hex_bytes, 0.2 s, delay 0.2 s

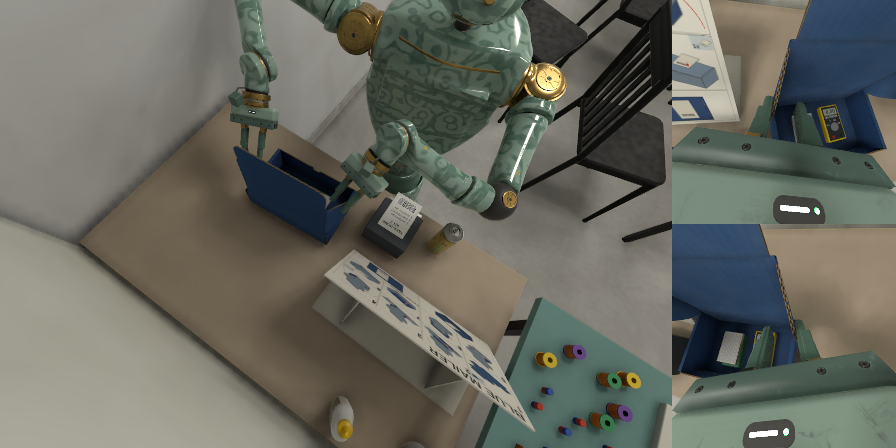R -179 704 462, -14 69 -72, -98 0 19, 31. L 56 699 321, -57 68 -46, -64 -2 76, 31. Base. Camera 897, 6 93 35, 100 -7 0

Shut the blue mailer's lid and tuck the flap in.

7BE8C87B49117F8709B837C074C7B26E27FA908B8A800800800
